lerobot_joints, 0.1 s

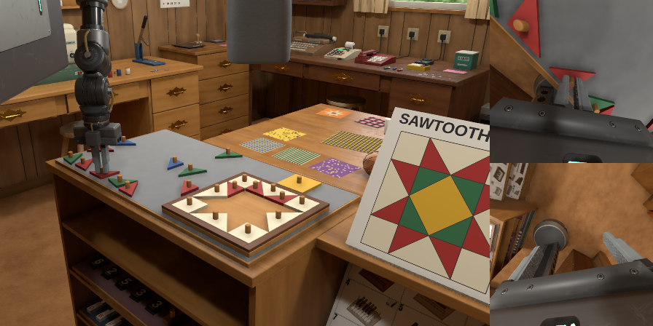R joints -17 138 23 112 -67 40 138, 425 -434 1302, 0 0 -100, 0 -100 0, 110. L joints 39 92 -128 121 -1 -29 -7, 66 517 836, 0 0 -100, 100 -10 0, 10. Torso joints 864. Base. Camera 417 -657 1318, 3 93 -37, 100 -3 0
{"right_j1.pos": -17.4, "right_j2.pos": 138.0, "right_j3.pos": 22.6, "right_j4.pos": 111.9, "right_j5.pos": -67.4, "right_j6.pos": 40.3, "right_j7.pos": 137.7, "right_grip.pos": 100, "left_j1.pos": 38.8, "left_j2.pos": 92.3, "left_j3.pos": -128.3, "left_j4.pos": 120.8, "left_j5.pos": -0.5, "left_j6.pos": -28.9, "left_j7.pos": -6.7, "left_grip.pos": 9, "t1.pos": 864.3, "forward.pos": 0.0, "left.pos": 0.0, "turn_left.pos": 0.0}

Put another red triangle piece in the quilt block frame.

{"right_j1.pos": -17.3, "right_j2.pos": 138.0, "right_j3.pos": 22.6, "right_j4.pos": 112.0, "right_j5.pos": -67.4, "right_j6.pos": 40.3, "right_j7.pos": 137.7, "right_grip.pos": 100, "left_j1.pos": 39.5, "left_j2.pos": 95.0, "left_j3.pos": -127.0, "left_j4.pos": 123.0, "left_j5.pos": -2.9, "left_j6.pos": -29.1, "left_j7.pos": -7.1, "left_grip.pos": 0, "t1.pos": 864.5, "forward.pos": 0.0, "left.pos": 0.1, "turn_left.pos": 0.0}
